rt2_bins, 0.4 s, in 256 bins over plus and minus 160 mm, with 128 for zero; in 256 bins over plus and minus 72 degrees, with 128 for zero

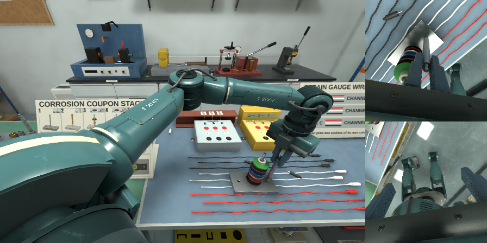R 335 -110 449, 0 0 -100, 0 -100 0, 110. L 535 65 135, -1 1 -100, -28 -96 -1, 13. Base. Head 44 34. Camera 93 62 501, 60 57 -56, 69 -72 0

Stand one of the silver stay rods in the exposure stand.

0 128 128 128 128 128 128 0 128 128 122 128 128 128 238 128 128 128 128 128
